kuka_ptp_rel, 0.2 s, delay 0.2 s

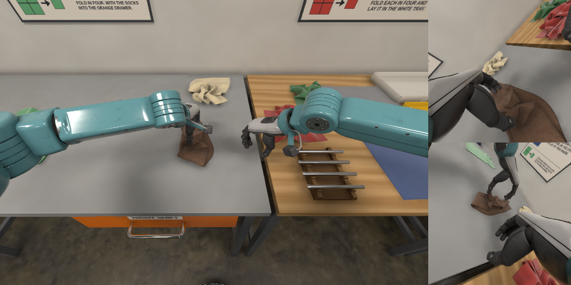R joints 85 48 -87 111 65 -52 24, 510 -124 893, 0 0 -100, 71 71 0, 40, tips 15 19 124, 21 74 125, 4 74 125. L joints 85 27 -88 98 36 -71 73, 588 69 891, 11 -1 -99, -99 12 -11, 72, tips 15 -3 124, 21 -90 125, 4 -91 125. Torso joints 264. Base. Head 0 49. Camera 164 0 1316, 66 0 -75, 0 -100 0

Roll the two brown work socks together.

R: PTP_REL {A1 0.02, A2 -0.02, A3 0.00, A4 0.08, A5 -0.07, A6 -0.06, A7 0.11}
R: GRIP(40.0)
L: PTP_REL {A1 -0.79, A2 2.28, A3 -0.27, A4 4.57, A5 -2.94, A6 0.54, A7 1.07}
L: GRIP(58.0)
L: SET_thumb({thumb_x -0.2, thumb_y -10.4, thumb_z -0.1})
L: SET_index({index_x -0.1, index_y 8.6, index_z 0.0})
L: SET_middle({middle_x -0.1, middle_y 7.9, middle_z 0.2})
